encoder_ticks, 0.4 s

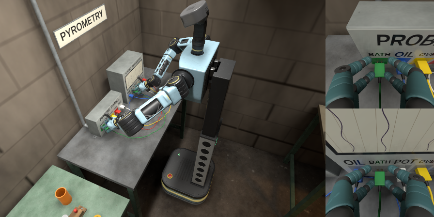R joints 66 31 -115 97 1 -63 -159, 534 -118 934, 78 -1 -63, -1 -100 1, 33, tips 19 -25 131, 19 24 131, -19 17 131, -19 -18 131. L joints 64 60 -111 101 -9 -40 -163, 536 297 935, 77 0 -64, -1 -100 0, 32, tips 19 24 131, 19 -24 131, -19 -18 130, -19 18 130. Torso joints 869. Base. Camera -180 979 1988, 29 -65 -70, -92 -40 -1
2800,2404,736,3152,2064,1327,237,33,19,-25,131,19,24,131,-19,17,131,-19,-18,131,2771,2735,781,3193,1947,1595,192,32,19,24,131,19,-24,131,-19,-18,130,-19,18,130,869,0,0,2048

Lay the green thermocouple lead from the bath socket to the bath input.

2801,2398,739,3133,2067,1341,235,33,19,-25,131,19,24,131,-19,-5,121,-19,5,121,2772,2725,782,3176,1952,1603,192,32,19,24,131,19,-25,131,-19,5,120,-19,-5,120,869,0,0,2048
